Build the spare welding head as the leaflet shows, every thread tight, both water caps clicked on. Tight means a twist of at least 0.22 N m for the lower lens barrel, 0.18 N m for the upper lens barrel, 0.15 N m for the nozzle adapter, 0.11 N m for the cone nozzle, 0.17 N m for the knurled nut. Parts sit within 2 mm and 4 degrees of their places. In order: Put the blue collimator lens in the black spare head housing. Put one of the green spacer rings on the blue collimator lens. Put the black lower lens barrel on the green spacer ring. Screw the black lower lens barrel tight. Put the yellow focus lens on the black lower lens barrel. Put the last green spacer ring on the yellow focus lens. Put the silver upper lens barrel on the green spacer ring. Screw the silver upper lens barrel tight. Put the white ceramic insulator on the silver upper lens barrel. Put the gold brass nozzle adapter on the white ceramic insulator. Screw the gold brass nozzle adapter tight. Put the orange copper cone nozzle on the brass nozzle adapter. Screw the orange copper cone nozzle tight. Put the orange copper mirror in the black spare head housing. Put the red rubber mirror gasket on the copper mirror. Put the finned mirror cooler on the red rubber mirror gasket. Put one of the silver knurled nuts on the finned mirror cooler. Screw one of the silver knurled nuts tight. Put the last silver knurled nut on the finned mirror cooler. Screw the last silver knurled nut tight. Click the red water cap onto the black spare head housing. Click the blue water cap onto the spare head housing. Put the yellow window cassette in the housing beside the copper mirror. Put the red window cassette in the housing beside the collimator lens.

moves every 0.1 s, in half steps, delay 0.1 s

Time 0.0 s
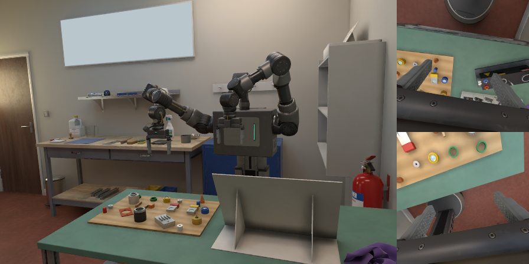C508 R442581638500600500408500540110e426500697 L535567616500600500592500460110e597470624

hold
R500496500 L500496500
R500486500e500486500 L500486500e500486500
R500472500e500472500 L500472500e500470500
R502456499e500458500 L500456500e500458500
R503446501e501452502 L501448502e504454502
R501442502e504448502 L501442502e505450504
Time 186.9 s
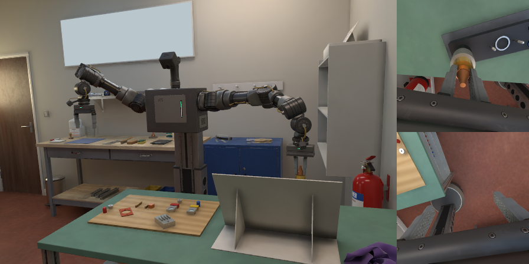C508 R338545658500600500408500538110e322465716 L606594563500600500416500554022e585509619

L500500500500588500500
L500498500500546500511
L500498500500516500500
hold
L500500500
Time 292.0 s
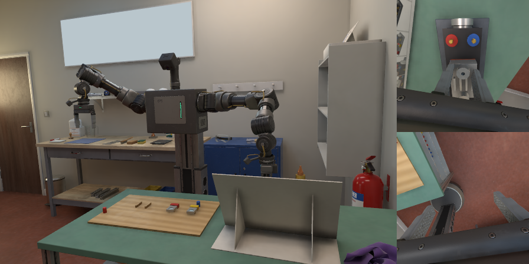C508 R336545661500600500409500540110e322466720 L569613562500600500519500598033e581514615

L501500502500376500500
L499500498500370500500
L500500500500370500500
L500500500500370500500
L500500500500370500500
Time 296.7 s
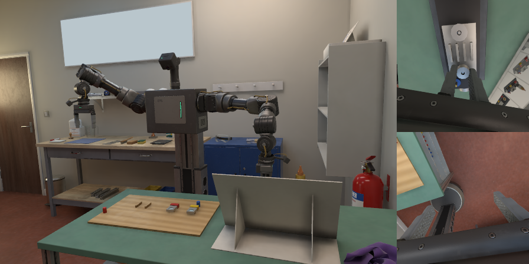C508 R336545661500600500409500540110e322465720 L569613562500600500462500407021e583522616

L500500500500628500500e498488497
L500500500500628500500
L500500500500630500500
L500500500500630500500
L500500500500628500500
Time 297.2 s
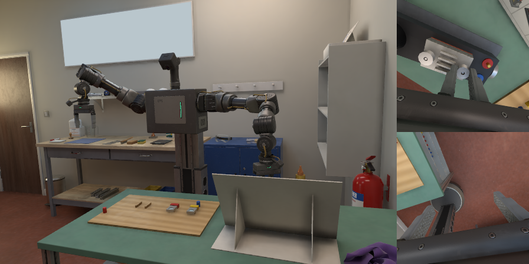C508 R336545661500600500409500540110e322465720 L569613562500600500400500490021e583520616

L500500500500628500500
L500500500500628500500e496486498
L500500500500630500500
L500500500500628500500
L500500500500630500500
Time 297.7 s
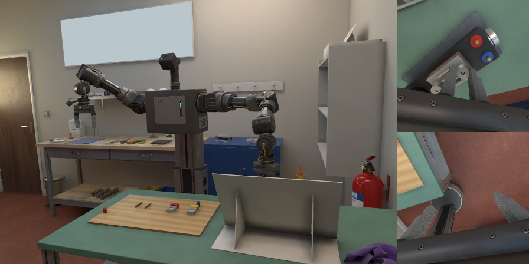C508 R336545661500600500409500540110e322466720 L569613562500600500444500583021e582518615

L500500500498622501500
L500500500498588501500
L500500500500546500512
L500500500500516500500
hold
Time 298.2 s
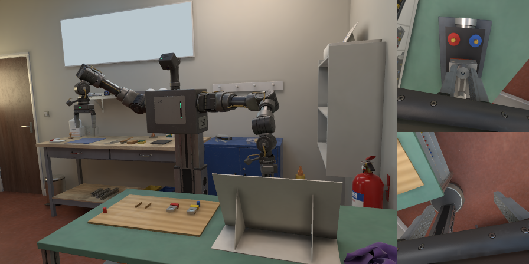C508 R336545661500600500409500540110e322466720 L569613562500600500514500599029e582516615

hold
L500498500500492500500
L501498502500452500500
L501500502500406500500e501502504
L500500500500376500500
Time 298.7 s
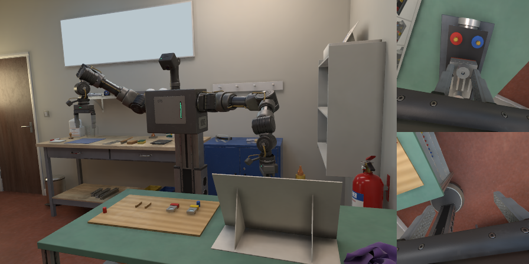C508 R336545661500600500409500540110e322466720 L569613562500600500495500600033e582516615

L498500501500372500500
L498500501500370500500
L500500500500372500500
L502500499500372500500
L500500500500370500500
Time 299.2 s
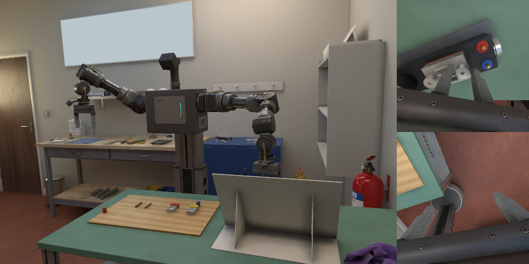C508 R336545661500600500409500540110e322465720 L569613562500600500409500542033e583519616

L501500502500370500500e502502499
L500500500500368500500
L500500500500368500500
L500500500500370500500
L500500500500372500500
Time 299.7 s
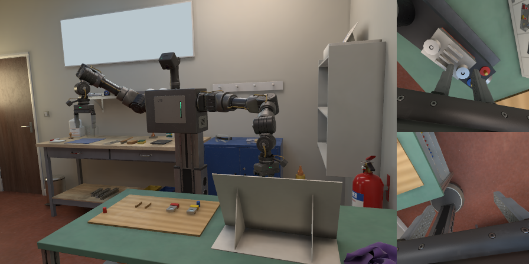C508 R336545661500600500409500540110e322465720 L569613562500600500421500438033e583520616

L500500500500372500500
L500500500500370500500
L499498503500370500500
L500498500500368500500e500502500
L500500500500368500500
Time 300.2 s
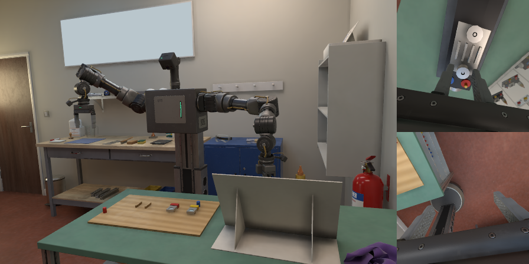C508 R336545661500600500409500540110e322465720 L569613562500600500518500402033e583523617

L500500500501372502500
L501500502500370500500
L500500500500370500500
L498500501500370500500
L498500501500370500500
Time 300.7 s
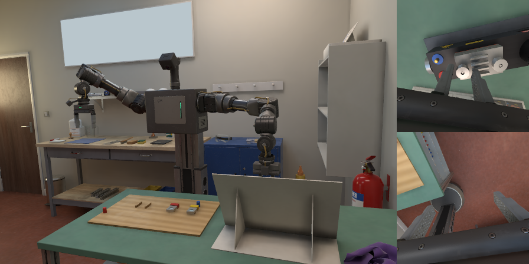C508 R336545661500600500409500540110e322465720 L569613562500600500596500471033e583525617

L500500500500370500500e501502504
L500500500498370501500
L500500500500378500466
L500500500500410500500
L500498500500450500500
